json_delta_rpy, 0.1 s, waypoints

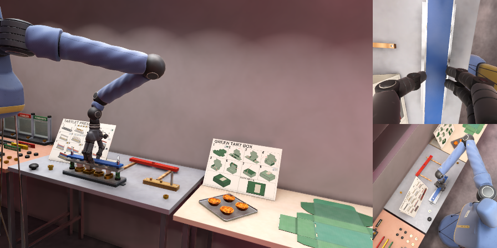R 462 -360 918, 0 -1 -100, -99 16 0, 38, tips 0 -29 176, 15 31 178, -15 32 178. Base. Camera -900 -1172 1419, 96 20 -17, 22 -97 7

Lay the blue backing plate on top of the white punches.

{"arm": {"position": {"x": -0.1, "y": -0.1, "z": -2.3}, "rotation": {"roll": 0.1, "pitch": 0.2, "yaw": 0.0}, "grip": 0.15, "thumb": {"thumb_x": 0.0, "thumb_y": 19.9, "thumb_z": -7.0}, "index": {"index_x": 0.0, "index_y": -16.4, "index_z": -4.6}, "middle": {"middle_x": 0.0, "middle_y": -16.4, "middle_z": -4.6}}, "base": {"forward": -0.1, "left": 0.1, "turn_left": 0.0}}
